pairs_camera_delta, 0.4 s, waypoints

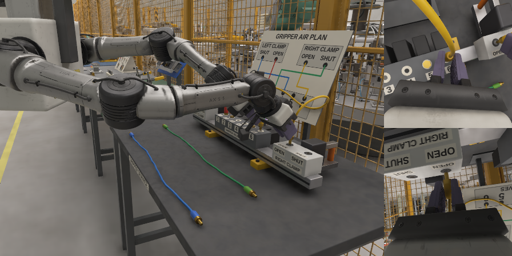R 268 9 830, 61 61 50, -42 -29 86, 15. L 210 -33 952, 72 67 20, -2 30 -95, 15. Base. Camera 409, 0 -95 -31

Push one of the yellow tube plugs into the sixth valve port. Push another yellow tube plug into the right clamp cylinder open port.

R: position x=+0 y=+10 z=+4 grip=-14 | L: position x=+1 y=+9 z=+4 rotation rx=+0.0 ry=+0.0 rz=+0.0 grip=-14 | base forward=+0 left=+0 turn_left=+0.0
